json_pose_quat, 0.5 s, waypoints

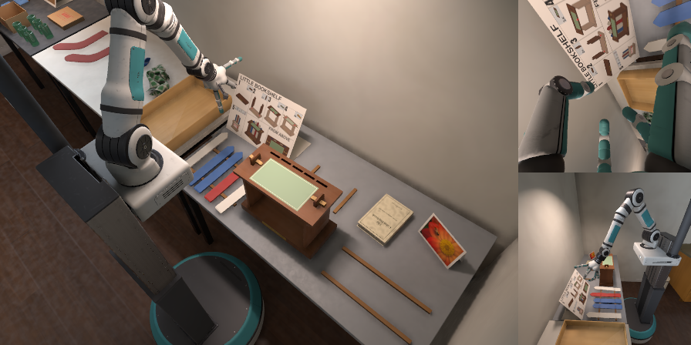R 606 245 401, 56 24 -79, -28 96 9, 61, tips 0 -39 146, 113 -37 129, 23 31 147, -23 30 147, -113 -37 129. Base. Camera -127 -747 1365, 39 46 -79, 67 -73 -9
{"arm": {"position": [0.606, 0.245, 0.401], "rotation": [0.310, -0.118, 0.939, 0.089], "gripper": 0.061, "thumb": [0.000, -0.039, 0.146], "index": [0.113, -0.037, 0.129], "middle": [0.023, 0.031, 0.147], "ring": [-0.023, 0.030, 0.147], "little": [-0.113, -0.037, 0.129]}, "base": [0.000, 0.000, 0.000]}

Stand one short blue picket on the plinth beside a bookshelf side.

{"arm": {"position": [0.579, 0.247, 0.207], "rotation": [0.197, 0.067, 0.973, 0.102], "thumb": [0.000, -0.039, 0.147], "ring": [-0.023, 0.031, 0.147], "little": [-0.112, -0.037, 0.129]}}
